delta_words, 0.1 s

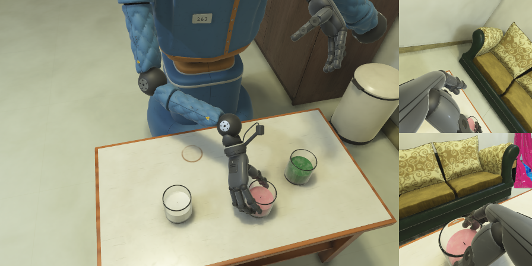R 182 770 399, 65 68 -33, -45 0 -89, 72, tips 16 3 125, 28 92 126, 6 92 124, -17 93 121. L 281 417 598, -52 45 -73, -84 -43 33, 96, tips 17 13 122, 29 -106 123, 6 -107 125, -18 -107 121. Camera 1281, 1 77 63, 100 -1 0

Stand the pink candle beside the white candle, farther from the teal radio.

R up 3 tipaway 0 close 15t502531498i499484501m500490500r500499500 L right 0 tipaway 0
